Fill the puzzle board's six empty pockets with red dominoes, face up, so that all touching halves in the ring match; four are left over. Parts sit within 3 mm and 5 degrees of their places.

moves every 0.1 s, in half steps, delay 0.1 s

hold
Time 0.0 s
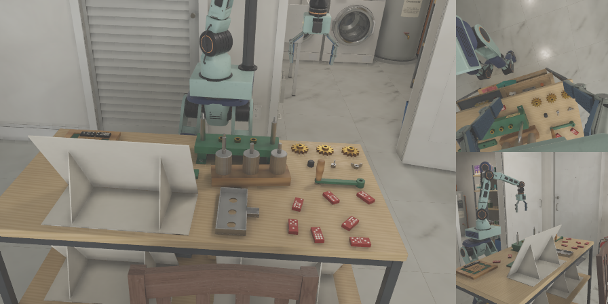C531 R583630633500600501599500490138e507538672

hold
hold
Re496500490
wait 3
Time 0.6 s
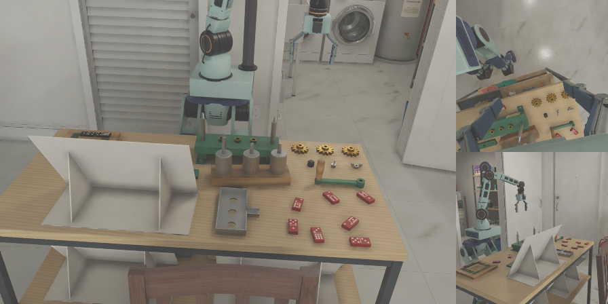C531 R583630633500600500599500490138e506538671

hold
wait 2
B497501496
B492503490
B486505482
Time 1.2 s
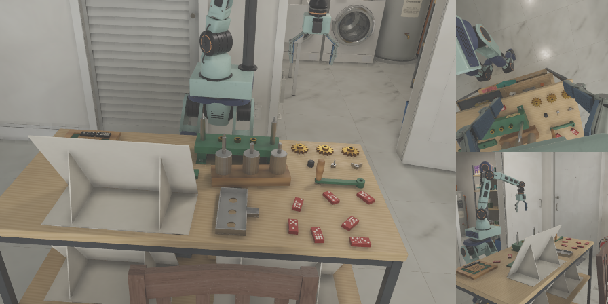C531 R583630633500600501599500490138e506538671

B481507476
B476509469
B471511463
B466513457
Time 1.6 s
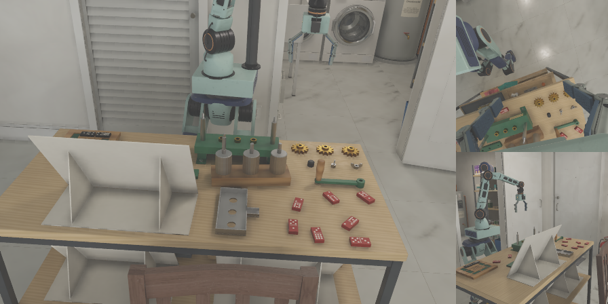C531 R582630635500600501598500483138e509538678

B462514451
B458516445
B454518441
B450520436
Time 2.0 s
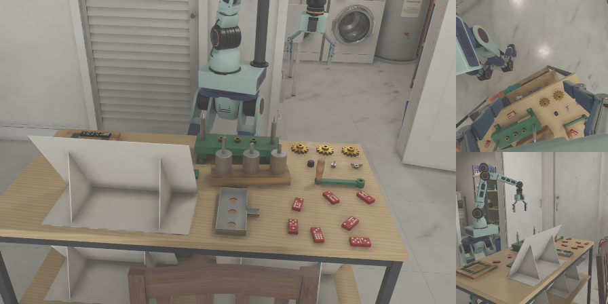C531 R581630637500600501595500468138e515538691

B446522431
B444523427
B442524424
B440526421
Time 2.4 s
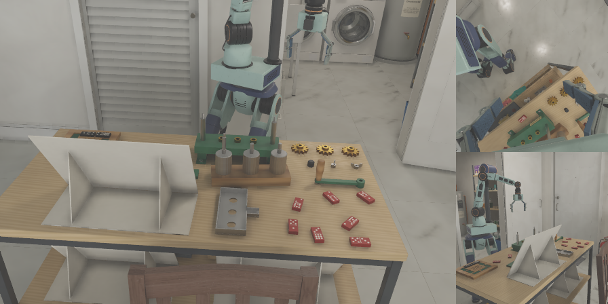C531 R581630642500600501586500450138e527538707

B439526420
B437527418
B436527416
B435528415
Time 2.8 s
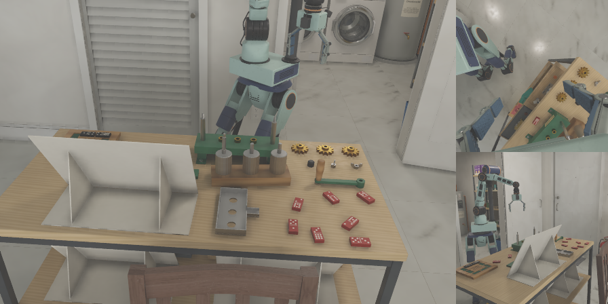C531 R581630646501600501572500430138e545538723

B436527417
B436527417
B437527417
B439526419
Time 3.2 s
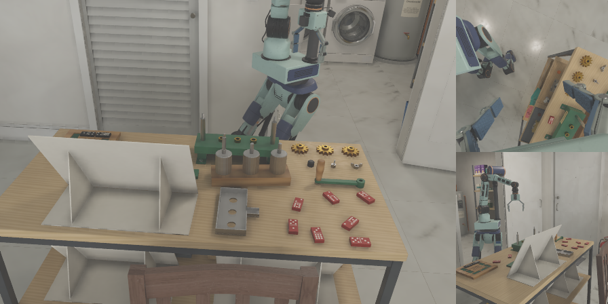C531 R583630651501600500551500414138e567538735

B440525422
B442524425
B445522428
B447522430
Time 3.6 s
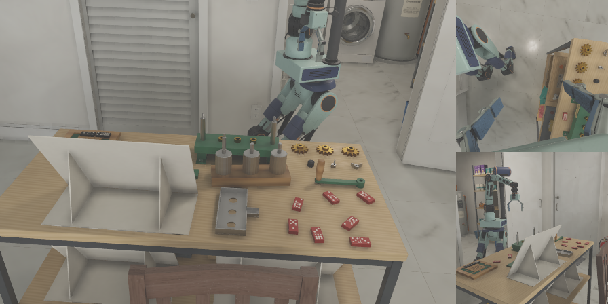C531 R586630655501600500530500405138e590538740

B451520437
B454518440
B459516446
B462515451
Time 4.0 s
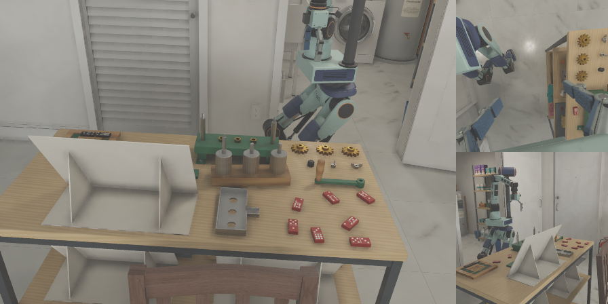C531 R589630657501600500510500401138e609538740

B466513457
B472510464
B477508471
B482506477
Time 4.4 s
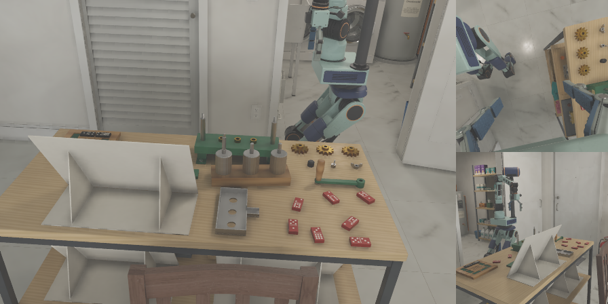C531 R591630659501600500497500400138e622538738

B487505483
B492503490
B496501496
B496501495
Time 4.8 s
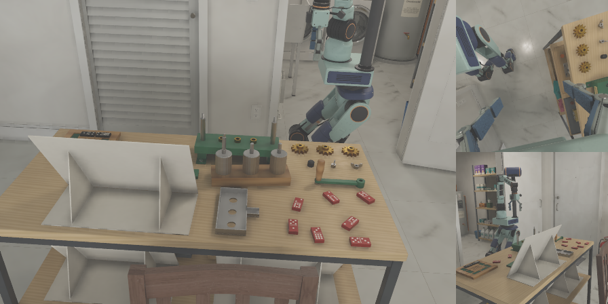C531 R591630659501600500492500400138e628538737

B492503489
B486505482
B479507475
B474509469
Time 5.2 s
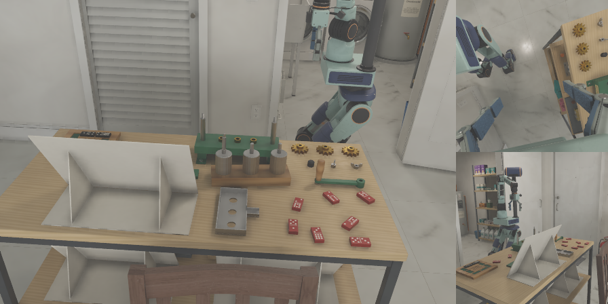C531 R592630660501600500488500401138e630538736

B469511462
B464513456
B459515450
B455517444
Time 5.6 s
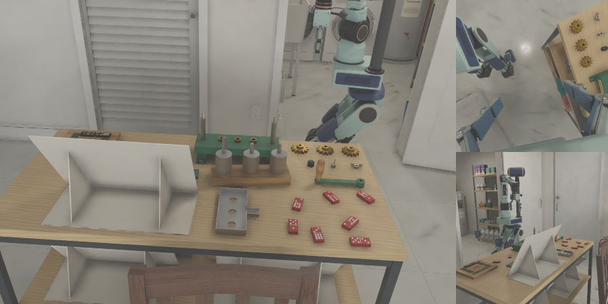C531 R594630661501600500478500403138e641538732

B452519439
B448521435
B445522432
B442523427
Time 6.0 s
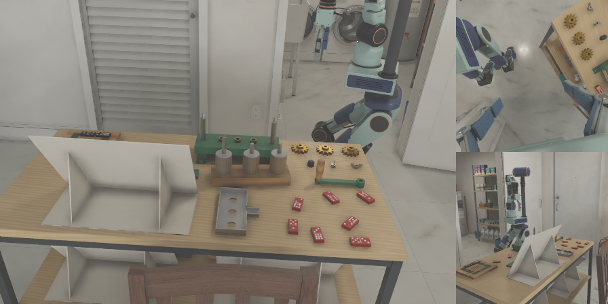C531 R599630661501600500460500408138e658538723

B439524423
B437525421
B435527419
B435527418
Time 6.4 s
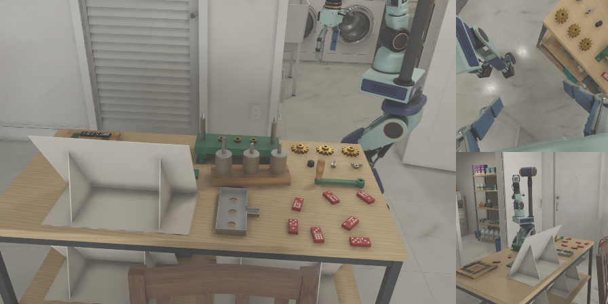C531 R604630661501600499440500420138e676538707

B434527417
B433528415
B434527417
B433528415
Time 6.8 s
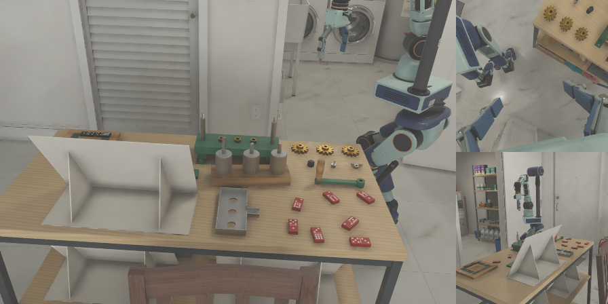C531 R610630659500600499422500437138e690538686

B435527419
B437526421
B438525422
B441524425
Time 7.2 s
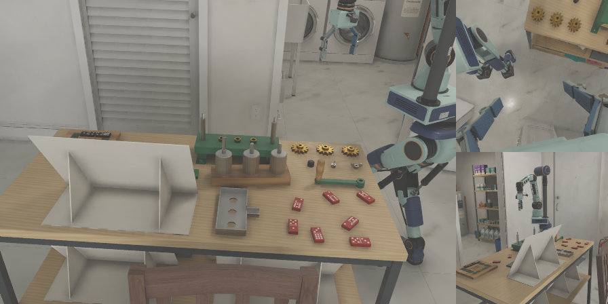C531 R615630656500600499409500459138e700538662

B443523427
B447521433
B450519438
B452518441
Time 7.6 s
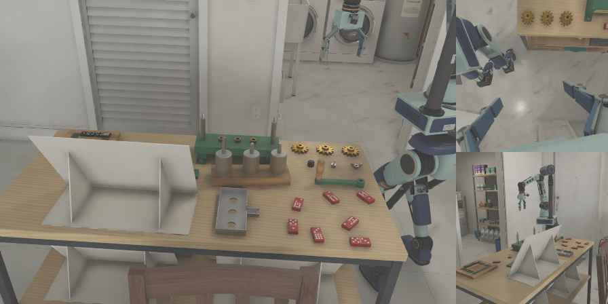C531 R618630652500600499402500479138e702538640

B456516446
B462514453
B467512459
B472510465
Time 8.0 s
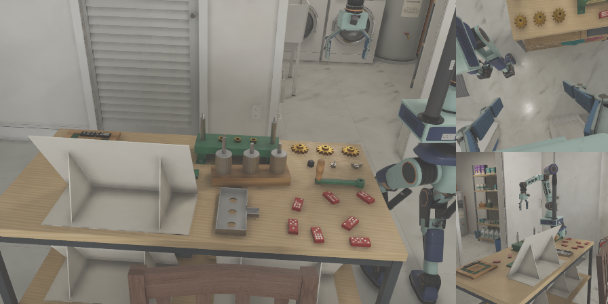C531 R620630649500600499400500496138e701538623

B477508471
B482506478
B487505484
B493503491
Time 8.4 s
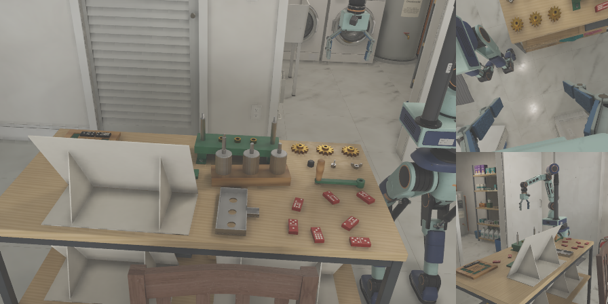C531 R621630647500600499400500505138e700538614

B496501497
B492499500
B483499500
B472500500
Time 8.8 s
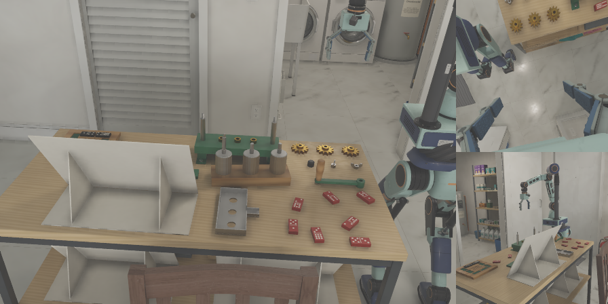C531 R621630646500600499400500506138e699538611

B462501500
B453500500
B447500500
B441500500
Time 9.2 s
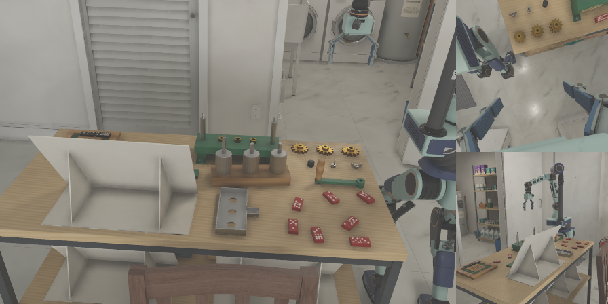C531 R620630631500600499400500506138e698538596

B436500500
B434500499
B433500499
B432500500
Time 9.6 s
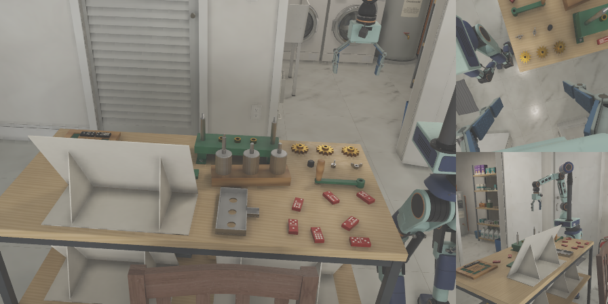C531 R618630603500600499400500507138e696538569

B433500500
B436500500
B441500500
B446500500
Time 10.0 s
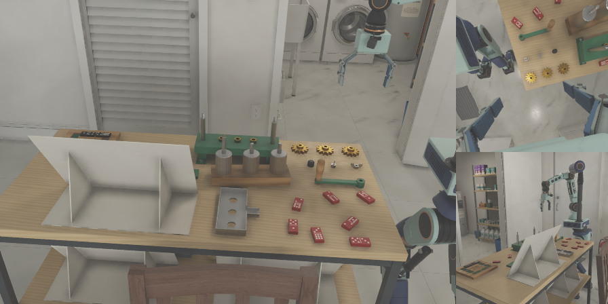C531 R616630574500600500400500507138e694538540

B454500500
B462500500
B470500500
B480500500
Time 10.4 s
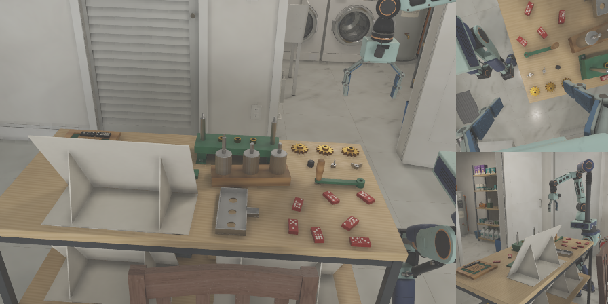C531 R615630553500600500400500507138e693538519

B490500500
hold
hold
hold
